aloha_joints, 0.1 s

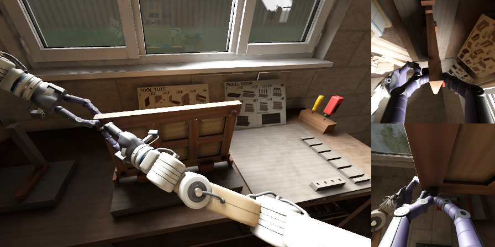R joints 42 -1 -61 95 11 -33 -153, 510 141 325, 73 69 3, 5 0 -100, 0, tips 0 -6 146, 0 7 146. L joints 117 24 -123 51 -39 67 -30, 549 168 349, 6 -71 -70, 100 1 7, 19, tips 0 23 146, 0 -12 144. Torso joints 540. Base. Head -12 34. Camera 107 -17 607, 81 -17 -57, -20 -98 0
[2.044, 0.417, -2.148, 0.894, -0.679, 1.165, -0.524, 0.15, 0.000, 0.023, 0.146, 0.000, -0.012, 0.144, 0.740, -0.021, -1.058, 1.653, 0.195, -0.570, -2.670, 0.00, 0.000, -0.006, 0.146, 0.000, 0.007, 0.146, 0.540, 0.000, 0.000, 0.000, -0.202, 0.599]

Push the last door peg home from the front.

[2.043, 0.416, -2.150, 0.893, -0.679, 1.168, -0.525, 0.03, 0.000, -0.007, 0.132, 0.000, 0.024, 0.119, 0.743, -0.022, -1.056, 1.649, 0.191, -0.568, -2.667, 0.00, 0.000, -0.004, 0.144, 0.000, 0.002, 0.144, 0.539, 0.000, 0.000, 0.000, -0.202, 0.599]
